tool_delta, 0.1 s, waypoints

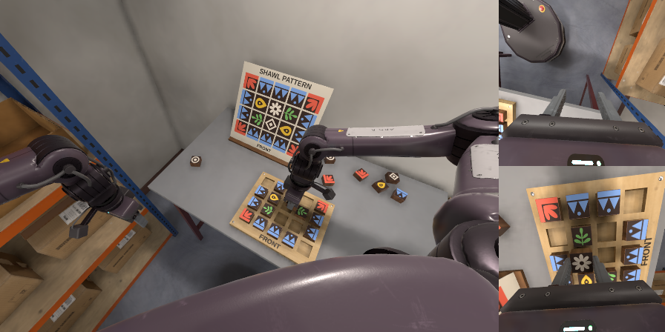R 155 649 315, 0 100 0, -51 0 -86, 39. L -340 575 221, 0 100 0, -94 0 34, 60. Base. Camera 1518, 0 81 58, 100 0 0

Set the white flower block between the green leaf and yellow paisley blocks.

R488505505501500499490 L499499500500500500500 B500500500
